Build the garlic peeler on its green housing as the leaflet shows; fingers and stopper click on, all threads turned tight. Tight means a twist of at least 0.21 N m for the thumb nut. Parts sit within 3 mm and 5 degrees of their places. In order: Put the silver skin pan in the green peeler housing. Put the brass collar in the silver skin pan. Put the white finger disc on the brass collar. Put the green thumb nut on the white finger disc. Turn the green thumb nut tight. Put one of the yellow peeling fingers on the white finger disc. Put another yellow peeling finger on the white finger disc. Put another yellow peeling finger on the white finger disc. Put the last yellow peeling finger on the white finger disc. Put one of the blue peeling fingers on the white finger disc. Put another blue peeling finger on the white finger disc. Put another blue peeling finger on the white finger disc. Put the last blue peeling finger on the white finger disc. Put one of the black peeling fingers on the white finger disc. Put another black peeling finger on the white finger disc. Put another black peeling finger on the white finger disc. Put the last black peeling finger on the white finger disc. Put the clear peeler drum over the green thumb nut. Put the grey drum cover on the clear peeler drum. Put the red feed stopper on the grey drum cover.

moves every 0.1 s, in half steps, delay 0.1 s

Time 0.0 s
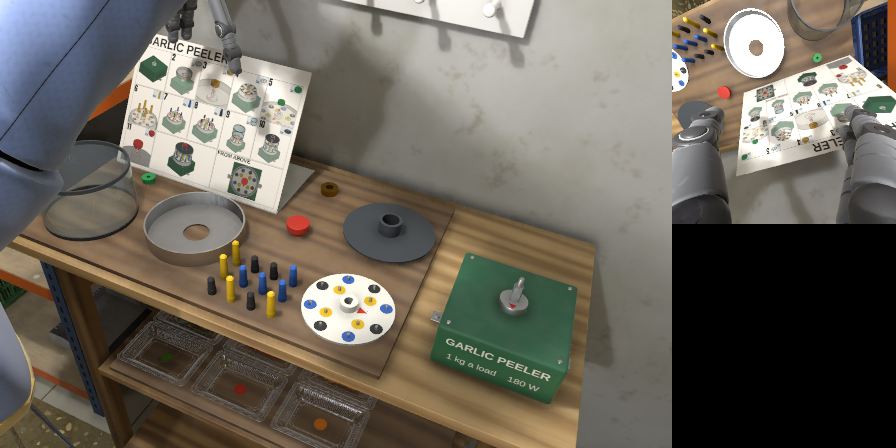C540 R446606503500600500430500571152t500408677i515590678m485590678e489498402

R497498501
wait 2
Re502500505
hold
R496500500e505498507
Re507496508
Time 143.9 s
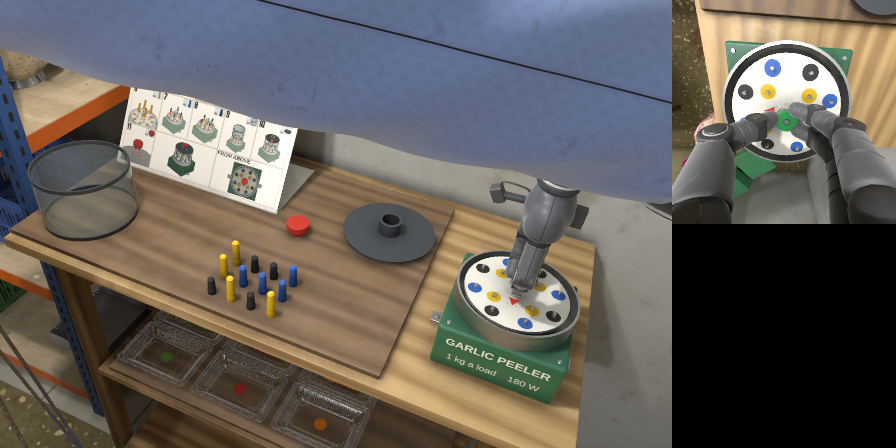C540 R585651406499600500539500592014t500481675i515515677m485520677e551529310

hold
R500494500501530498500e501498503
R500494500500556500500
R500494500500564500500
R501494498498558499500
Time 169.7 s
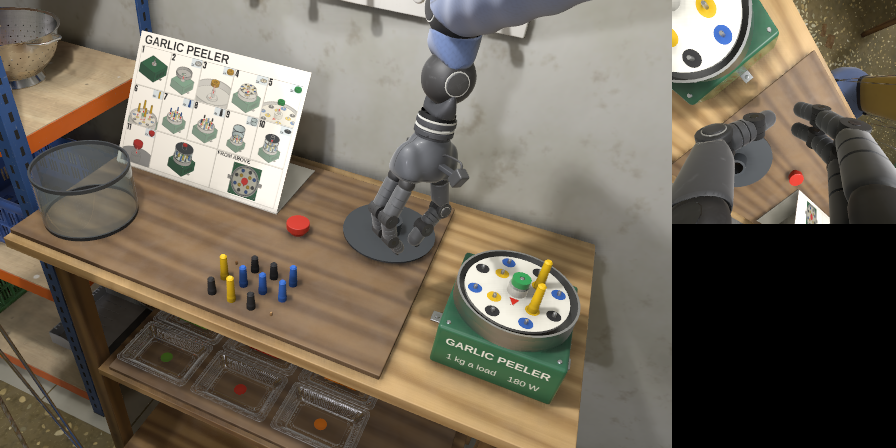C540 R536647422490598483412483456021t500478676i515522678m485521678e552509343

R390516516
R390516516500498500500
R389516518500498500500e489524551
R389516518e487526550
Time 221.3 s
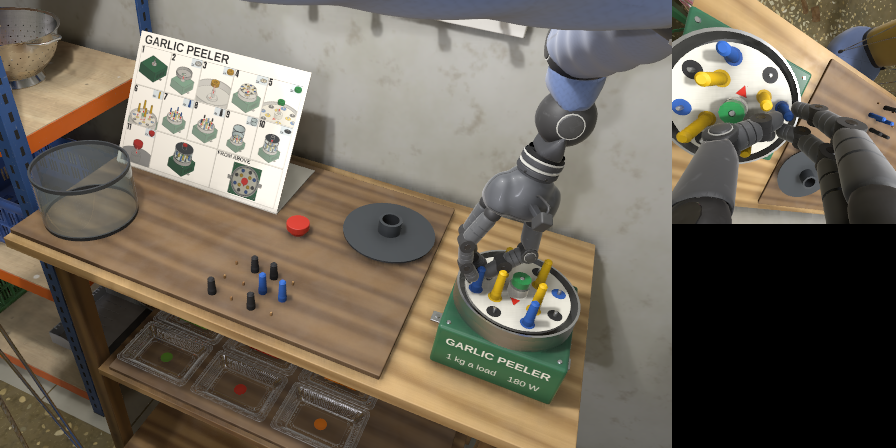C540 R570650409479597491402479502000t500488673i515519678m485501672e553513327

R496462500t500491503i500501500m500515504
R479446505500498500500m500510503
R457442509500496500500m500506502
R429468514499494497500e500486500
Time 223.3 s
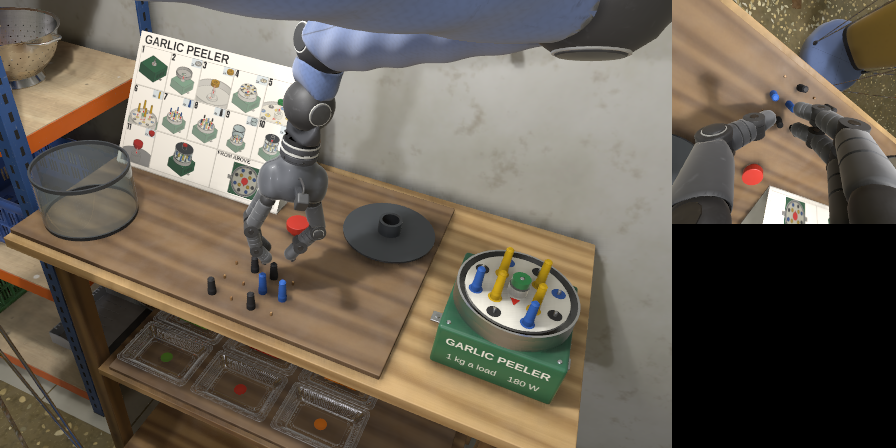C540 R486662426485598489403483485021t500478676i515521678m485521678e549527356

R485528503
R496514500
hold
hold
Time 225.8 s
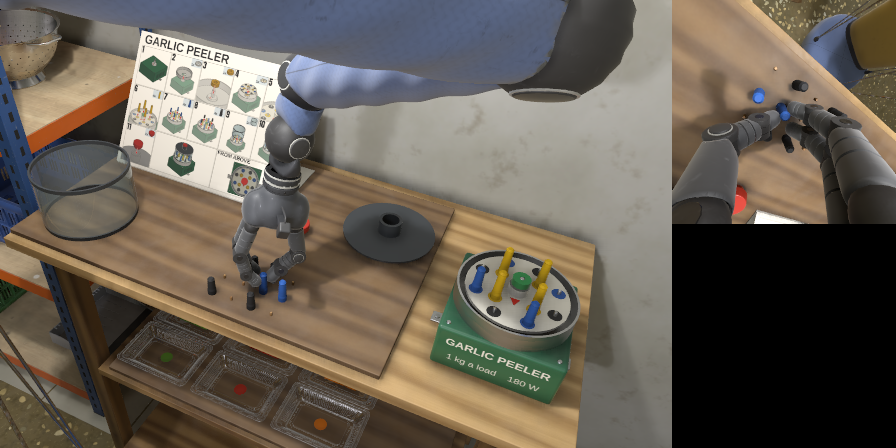C540 R481676427485598488403483485006t500484677i515513679m485512678e546537360

Rt500501500i500497499m500499500
Rt500518493i500485495m500489495
Rt500533483i500473488m500478488
Rt500541473i500465481m500470482
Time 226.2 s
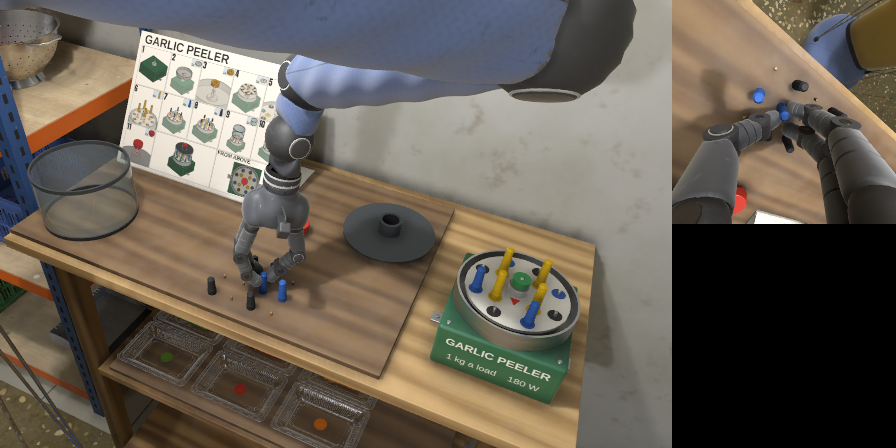C540 R481677427485598488403483485000t500487676i515513679m485505676e546537360

Rt500537475i500463479m500478486
R497494501i500461478
R497478501m500482489
R500460500e507470495
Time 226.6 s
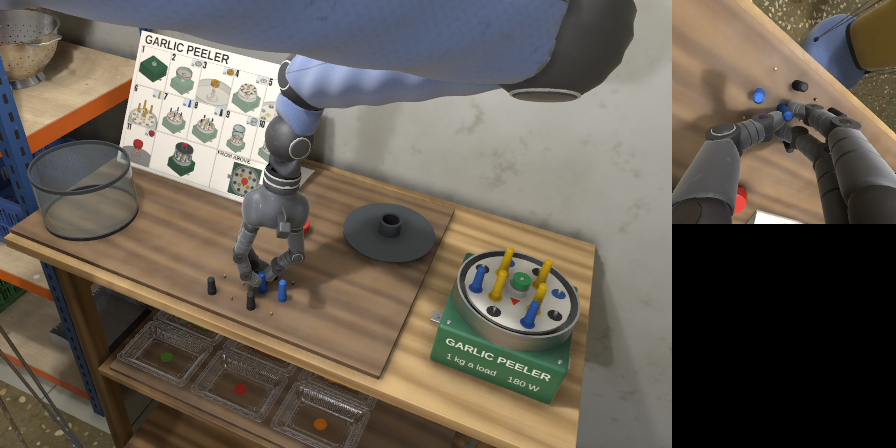C540 R481676427485598488403483485000t500490674i515514679m485497672e546537360

R519440499501504498500t500535477
R543426500500510500500
R571432499500512500500
R590448500500510500500
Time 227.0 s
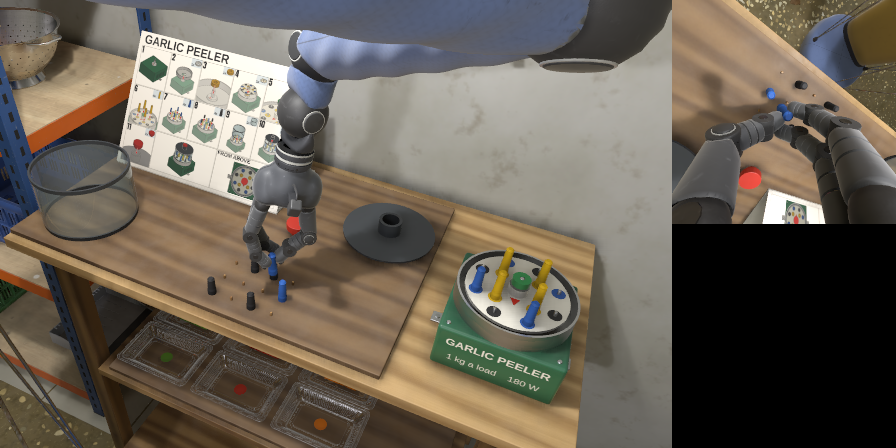C540 R487663427484598490402483489000t500490674i515514679m485497672e548529355

R602460500498510499500
R604464501498512499500e510464460
R605464503500512500500
R604464501500510500500
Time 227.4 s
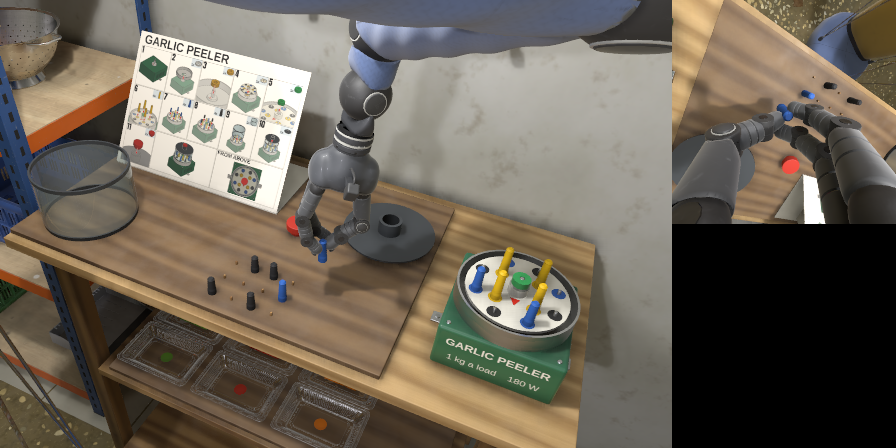C540 R510655427484598491401483497000t500490674i515514679m485497672e551520345

R604464501500510500500
R604464501499512497500
R602464500499512497500i500460477e503478486
R604464501499512497500e504478493
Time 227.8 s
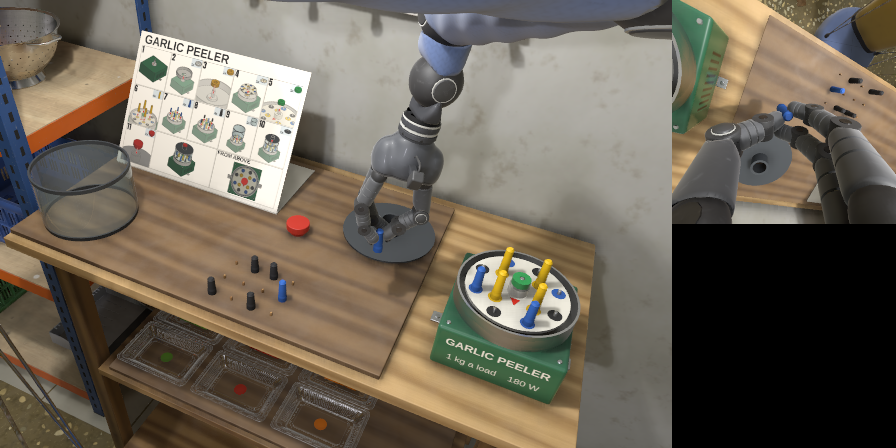C540 R533647427483598492402483506000t500490674i515514679m485497672e553515337

R604464501500512500500e502478496
R601464502500510500500e501484503
R602464500499510497500e500486509
R602466500499512497500
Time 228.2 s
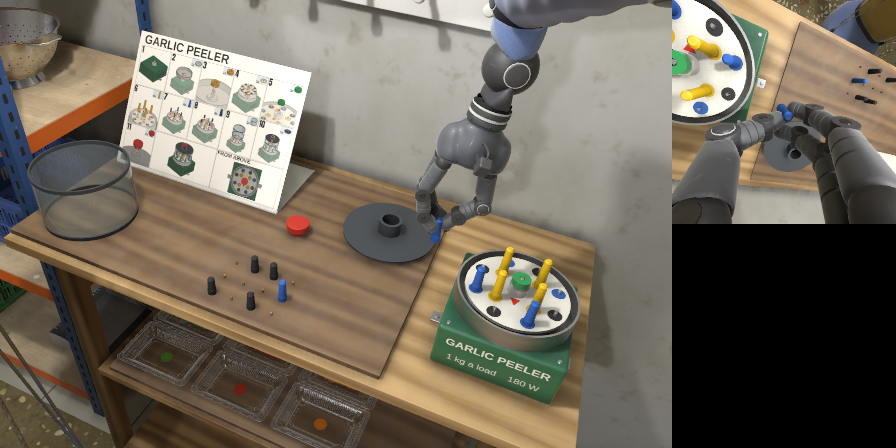C540 R556640427481598494403482514000t500490674i515513679m485497672e553510335

R604464501499510497500
R599468501499510497500
R583486501501510498500
R565506501501510498500
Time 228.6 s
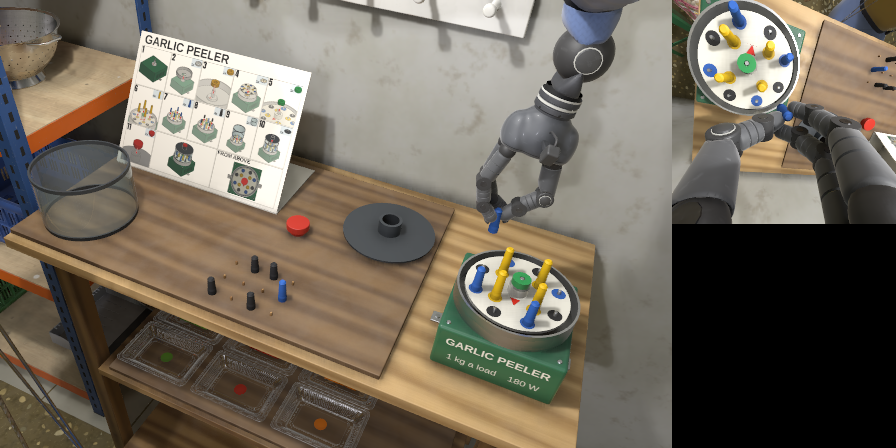C540 R579634427481598495404482522000t500490674i515513679m485497672e552507339

R537520499499508497500
R510522498
R496512498
hold
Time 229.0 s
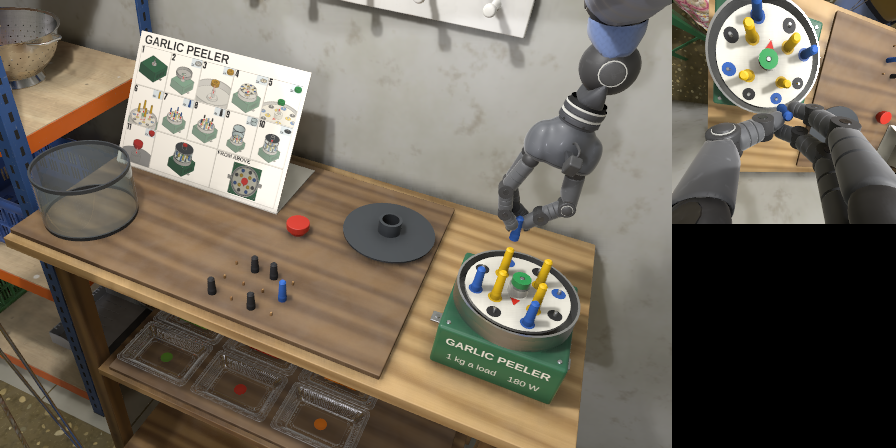C540 R587638427481598496405483527000t500490674i515513679m485497672e552510343

R496496500t500534478i500459476
hold
hold
hold
hold
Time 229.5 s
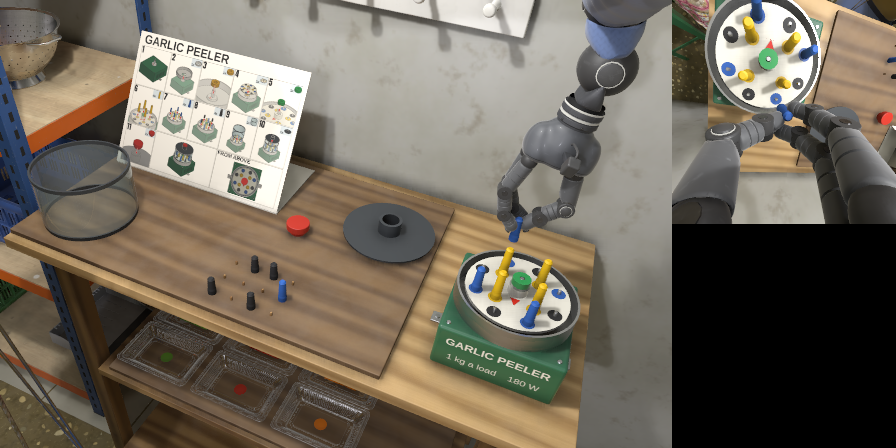C540 R586638427482598496405483526000t500489674i515513679m485497672e552510342

hold
hold
R496496500
hold
R496496500
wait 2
R500510496497500505500
R505524491495500509500
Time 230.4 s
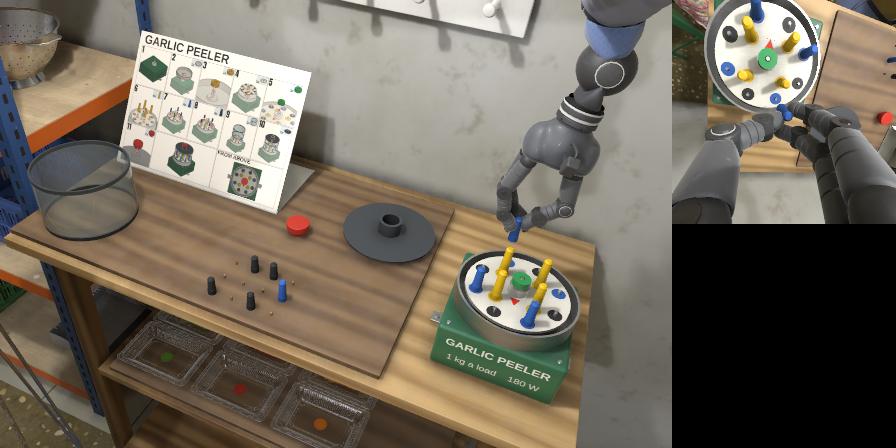C540 R586638427482598496405483526000t500489674i515513679m485497672e552510342

R504536493496500507500
R500538496e494526528
R497530496
R496516500t500534479i500459475
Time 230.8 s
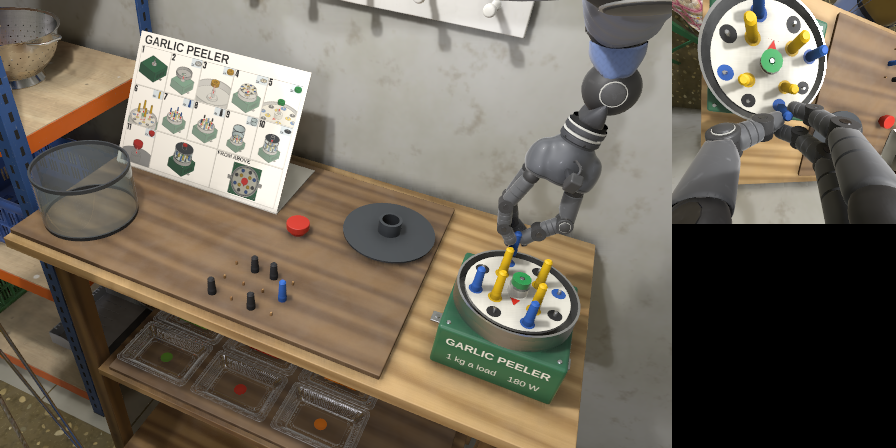C540 R587646425477597494406479527000t500489674i515513679m485497672e551515348

R495504502
R496500500
hold
hold
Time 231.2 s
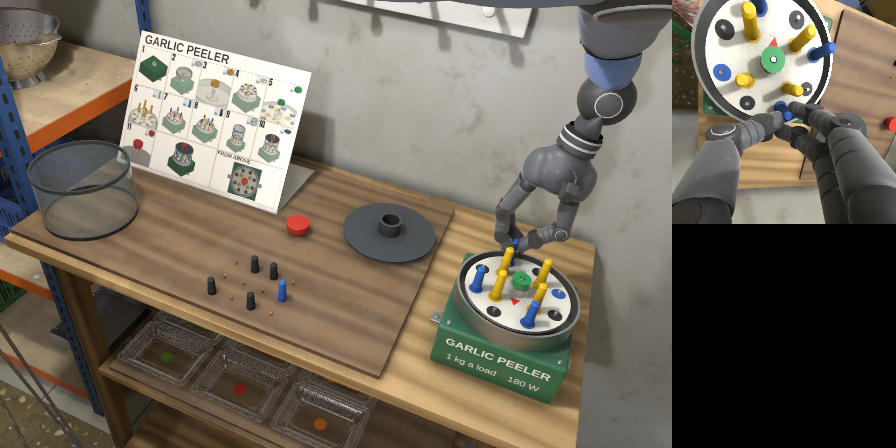C540 R587649425477597494406479527000t500489675i515513679m485497672e551516349

R496516500
R493532501
R494528499t500536476i500462480
hold
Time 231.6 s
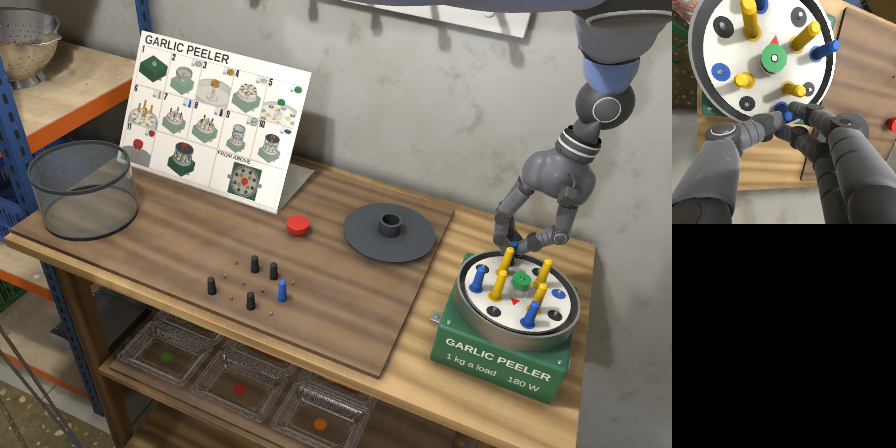C540 R587650425477597494406480527000t500490674i515514678m485497672e551518350

hold
hold
R491514500
R491504500
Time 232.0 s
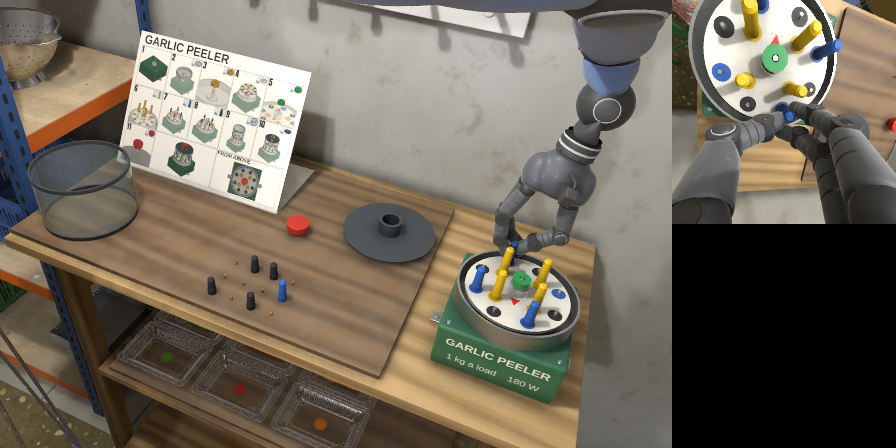C540 R588651425477597493406479527000t500491673i515515679m485497672e550518351

R491496500
R491488500
R491488500
R491488500
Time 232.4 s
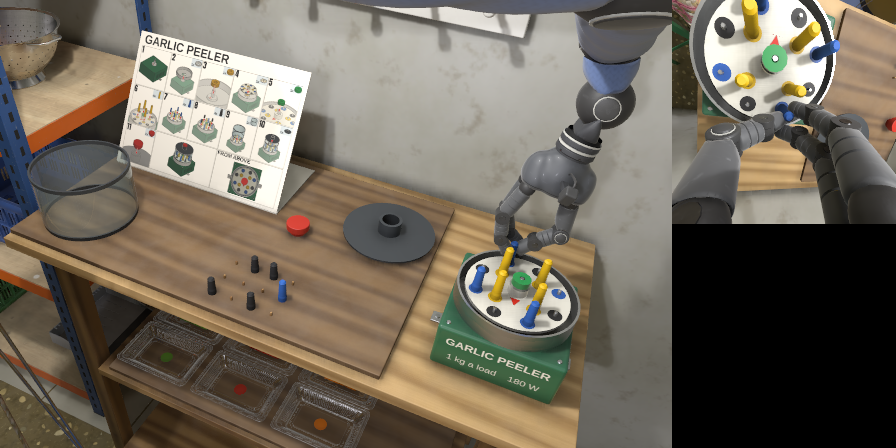C540 R587650425477597493406480527000t500490674i515514679m485497672e551518349

hold
hold
R493492501t500520490i500480491m500491495
Rt500501500i500500501m500500501
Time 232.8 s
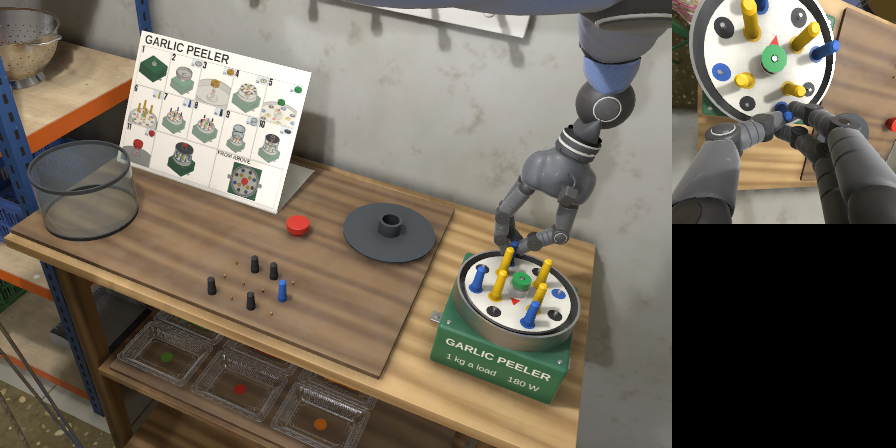C540 R587650425477597494406480527000t500490674i515514680m485497672e551517348

Rt500499500i500501500m500501500
Rt500498499i500503499m500503499
R494498499t500498499i500504499m500504500
R495496497t500493500i500509499m500515503
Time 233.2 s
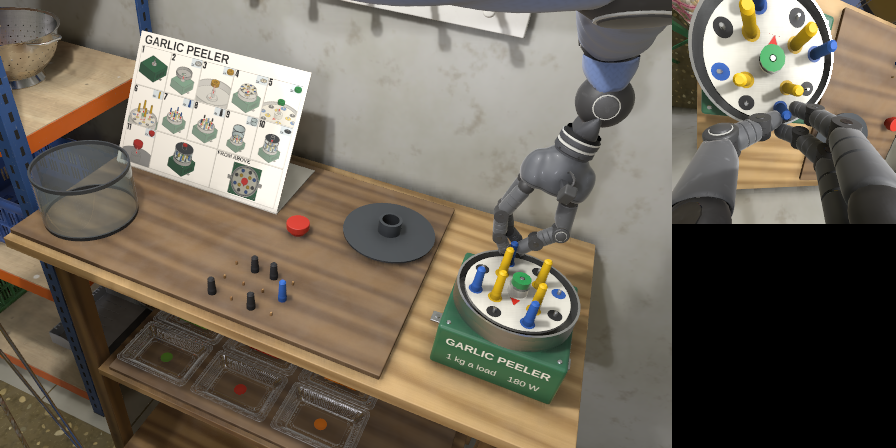C540 R587650426477597494406480527000t500486675i515516680m485498672e551517348

R496480498t500489501i500507499m500518504
R496462498t500488501i500504499m500517504
R488440501500504500500t500495501i500500499m500511503
R474432498500510500500t500501501m500506502
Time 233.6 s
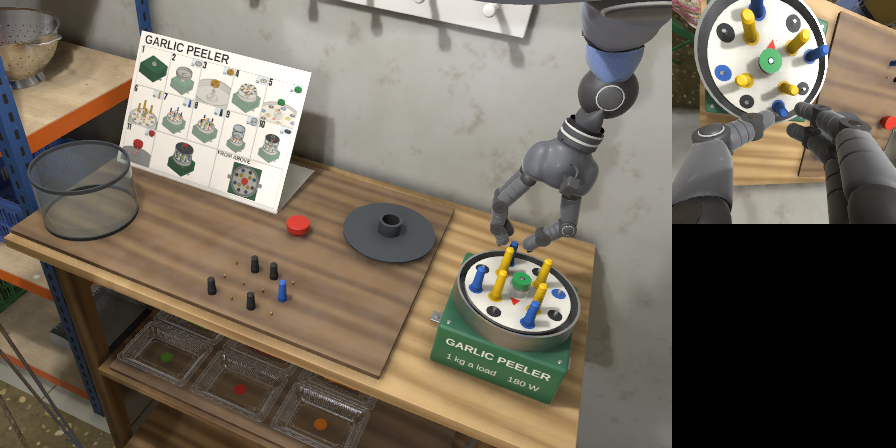C540 R587644425477597494406480527023t500474676i515523679m485516676e551515347

R441454496501514498500e507478456
R410486495501516498500m500502501
R396512495500514500500
R396526495499514502500
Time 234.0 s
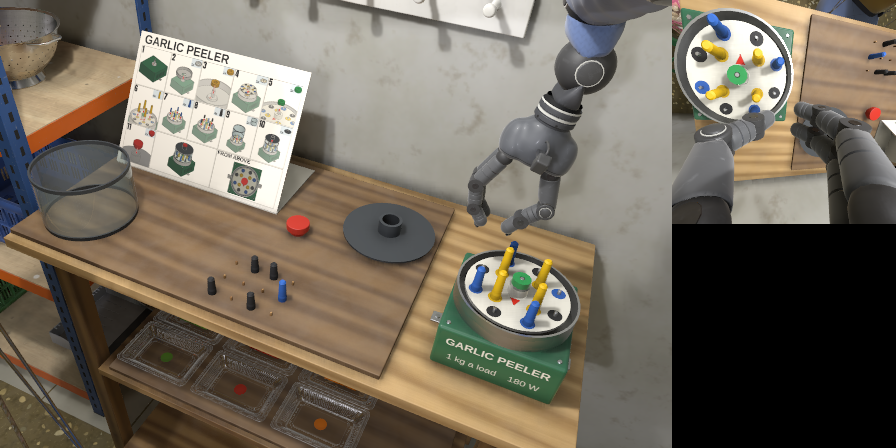C540 R573637425478598497409481537022t500477677i515522678m485520678e553509336

R399528498500514500500m500501500
R398530496500514500500
R396528495502514501500e501528473
R397526493502514501500e501528478
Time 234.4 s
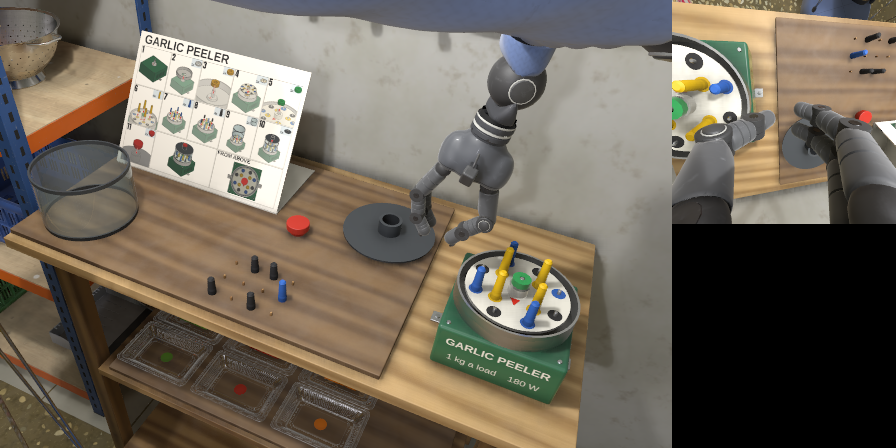C540 R551644424479598499413482546022t500477677i515522678m485521678e553515328

R397526493502514501500e500528487
R398526496502514501500
R398528496500514500500
R398530496500514500500
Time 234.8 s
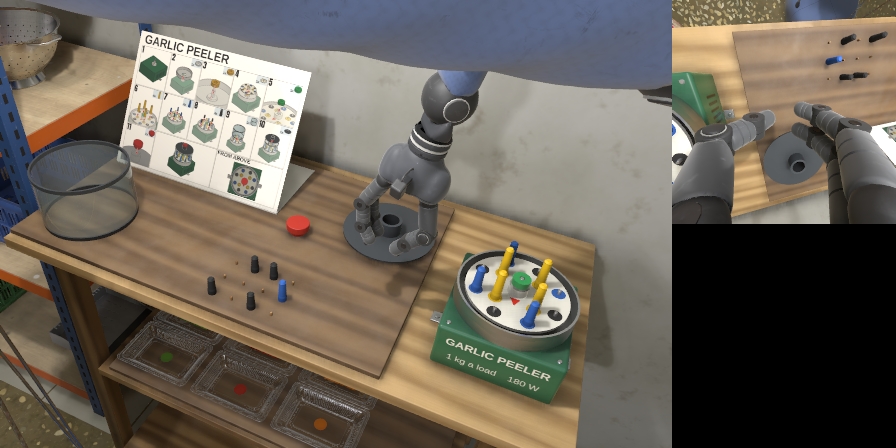C540 R529651423479598502418482555022t500477677i515522678m485521678e553520324

R398528496500514500500
R399528494500514500500
R399530494501512498500e496532512
R403532496503512499500e494534515
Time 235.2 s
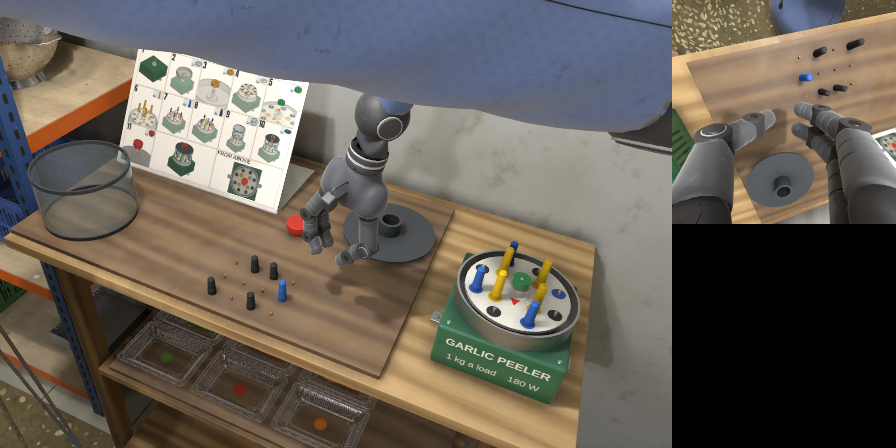C540 R508657422481598503425483563022t500477677i515522678m485521678e552528325

R418536497502512501500e493538512
R440540498500512500500e493538512
R465536497500508500500
R485526499500504500500
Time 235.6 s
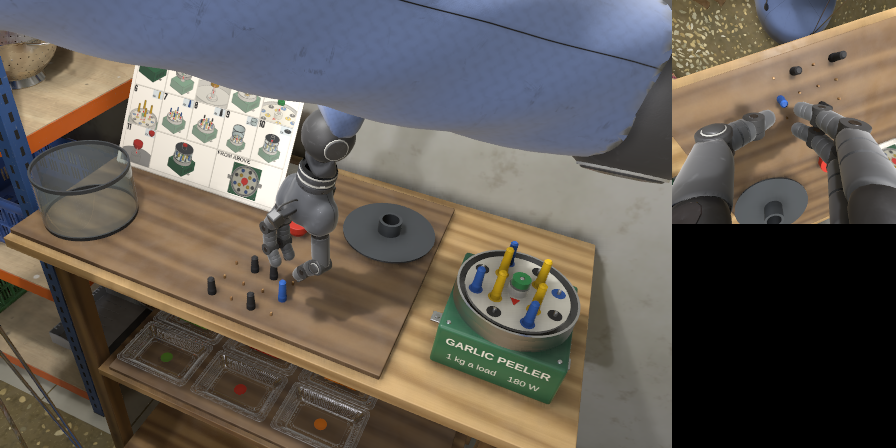C540 R492666422482598505430484570022t500477677i515522678m485521678e551535329

R494514499
hold
hold
hold
hold
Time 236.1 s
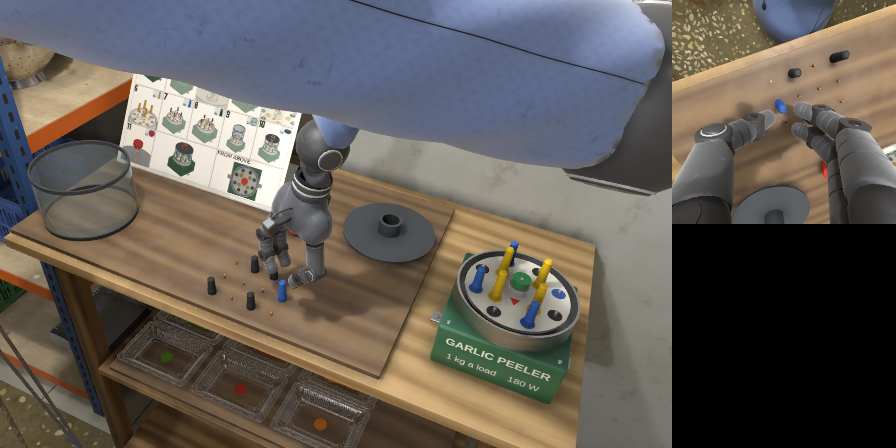C540 R491669422482598505431483570022t500477677i515522678m485521678e550538330

hold
R500498500
hold
hold
R497498501
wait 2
R497510501
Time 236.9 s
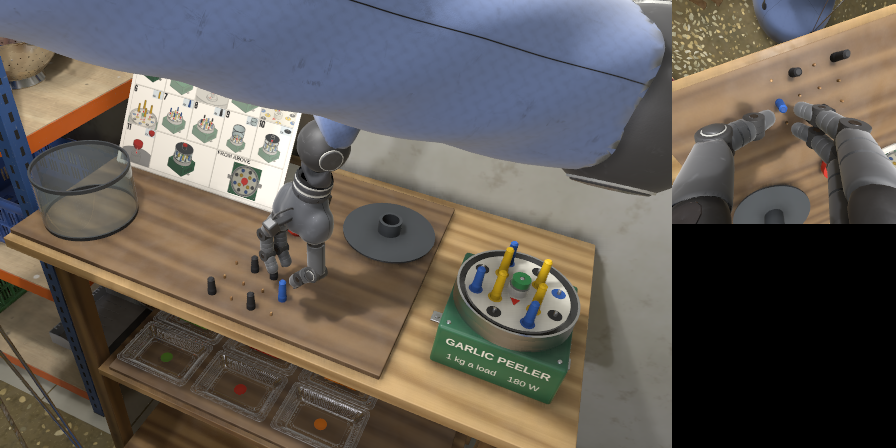C540 R492669422482598505431483570022t500477677i515522678m485521678e550538330

R496524500
R496530500
R497528501t500504500i500496500m500496500
R498518499t500505500i500495500m500495500
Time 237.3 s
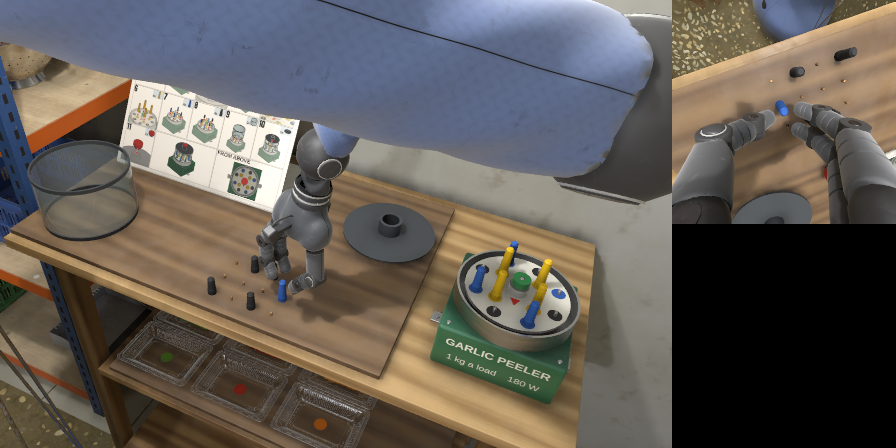C540 R492674422482598505431483570022t500477677i515522678m485521678e550541331

R498506499t500505500i500495500
Rt500505500i500495500m500495500
Rt500505500i500495500m500495500
Rt500505500i500495500m500495500
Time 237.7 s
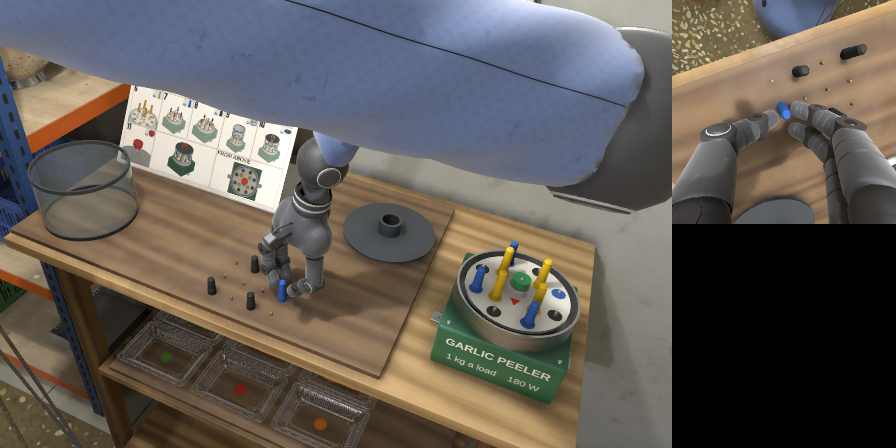C540 R492676422482598505431483570012t500482677i515517678m485517678e549543331

Rt500502500i500498500m500495500
Rt500499500i500500499m500495500
Rm500495500
Rt500509496i500492497m500495497
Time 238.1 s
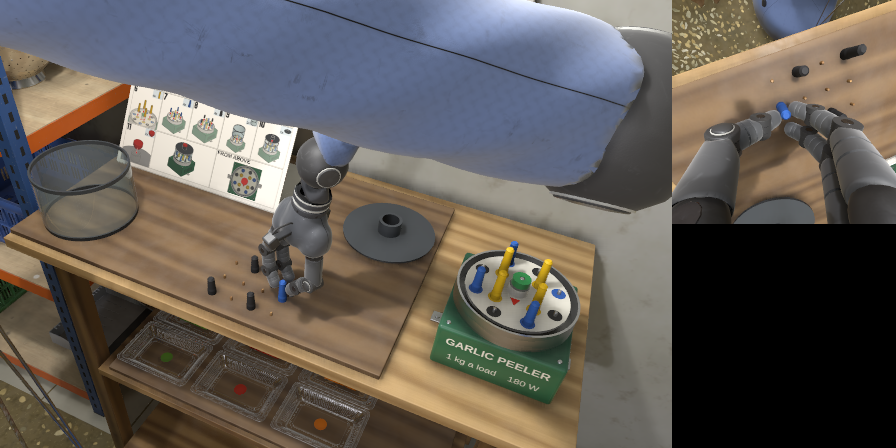C540 R492676422482598505431483570006t500485677i515515679m485511678e549543331

Rt500526487i500480492m500484491
Rt500538477i500469485m500474485
Rt500539474i500464481m500475485
R497496501t500536476i500463480
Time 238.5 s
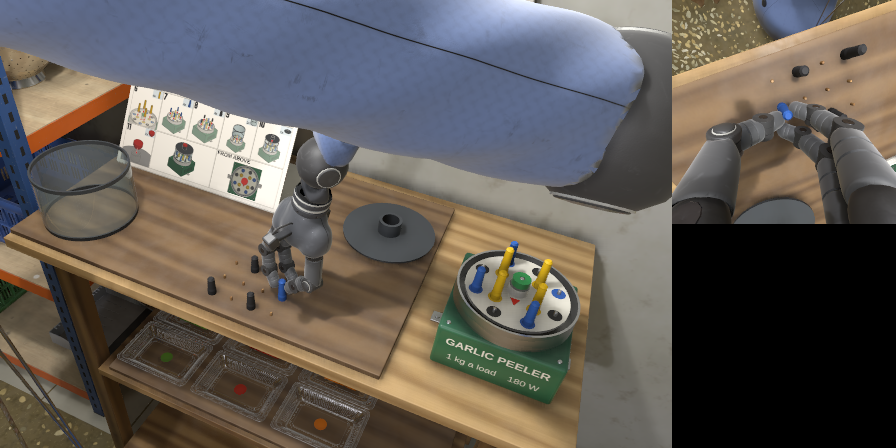C540 R492676422482598505431483570000t500490675i515515678m485500673e549543331

R497482501500502500500m500481488
R500462500500504500500e506478489
R517444498500512500500e509464475
R537432495500520500500e510458456
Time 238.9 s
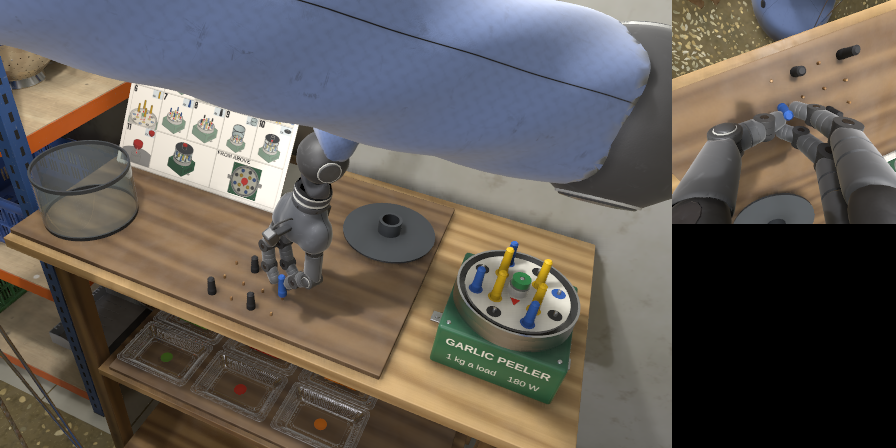C540 R492673422482598506432483571000t500491674i515515678m485499672e550541330

R562434490500522500500e508458446
R579442488500520500500
R589454486500518500500
R592458488500518500500
